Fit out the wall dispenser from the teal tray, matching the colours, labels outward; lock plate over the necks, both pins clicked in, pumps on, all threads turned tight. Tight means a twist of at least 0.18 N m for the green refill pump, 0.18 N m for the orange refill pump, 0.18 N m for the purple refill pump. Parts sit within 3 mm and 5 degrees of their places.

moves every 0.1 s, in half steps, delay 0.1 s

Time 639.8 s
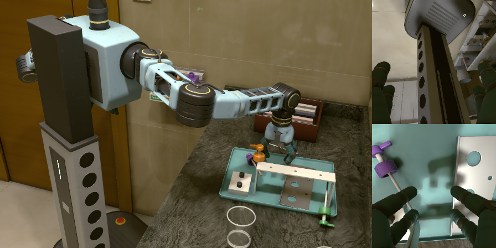C530 R571685520500600500593500464034t519475631i519525631m481526631r481474631e505618483 L410711644496583444596488476112t519566631i519434631m481434631r481566631e342663644

R528522480t500511497i500483495m500483495r500517495
R539540463500498500500t500502500i500497500m500497500r500504500
R543552455t500511496i500483494m500484494r500516494
R532558461t500520491i500471484m500472485r500528484
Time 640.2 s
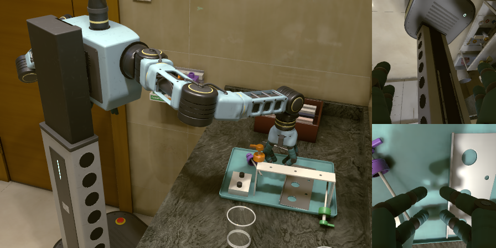C530 R576690516499600500593501464012t519485630i519513629m481514629r481487629e508618485 L410711644496583444596488476112t519566631i519434631m481434631r481566631e342663644

R518554475t500497502i500505502m500504502r500495502
R506538489t500490504
R500522497499500499500r500488505
hold
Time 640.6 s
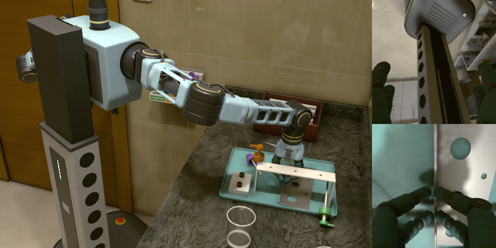C530 R578697513500600500594500465016t519483631i519515630m481515630r481485630e511618486 L410711644496583444596488476112t519566631i519434631m481434631r481566631e342663644

hold
hold
Rt500504500i500496500m500496500r500505500
hold
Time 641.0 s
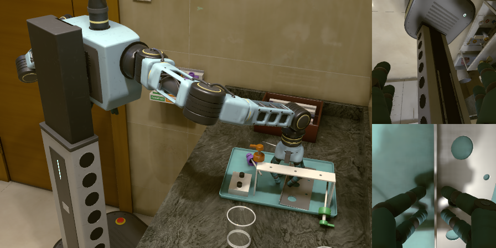C530 R578698513500600500594500465019t519482631i519517631m481517631r481483631e511618486 L410711644496583444596488476112t519566631i519434631m481434631r481566631e342663644

Rt500505500m500496500r500505500
Rt500504500i500496500m500496500r500505500
Rt500504500i500496500m500496500r500505500
Rt500505500i500496500m500496500r500505500
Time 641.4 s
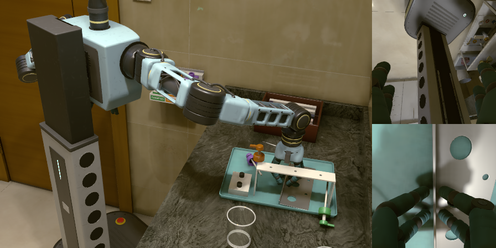C530 R578698513500600500593500465009t519488631i519513631m481513631r481489631e511618486 L410711644496583444596488476112t519566631i519434631m481434631r481566631e342663644

Rt500505500i500496500m500496500r500505500
Rt500505500i500496500m500496500r500503500
Rt500499500i500496500m500496500r500499500
Rt500508496i500488494m500488494r500513493
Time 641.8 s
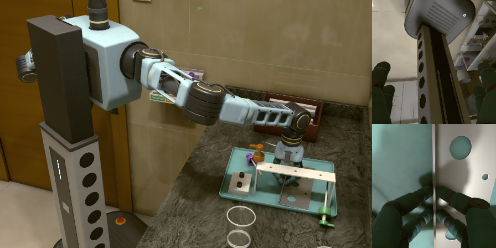C530 R578697513500600500594500465002t519491631i519509631m481509631r481491632e511618486 L410711644496583444596488476112t519566631i519434631m481434631r481566631e342663644

Rt500524485i500466476m500466476r500536474
Rt500536471i500455453m500455453r500548450
R499494501t500537468i500454447m500454447r500548443
R498476507500498500500m500454447
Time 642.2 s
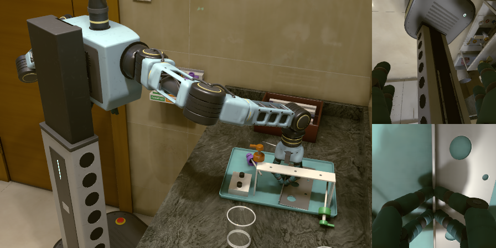C530 R578698513500600500594500465000t519494629i519507630m481507630r481494630e511618486 L410711644496583444596488476112t519566631i519434631m481434631r481566631e342663644

R495454518500494500500
R488434555500484500500r500547444
R477424595500472500500e508502503
R464416629500460500500e517504512
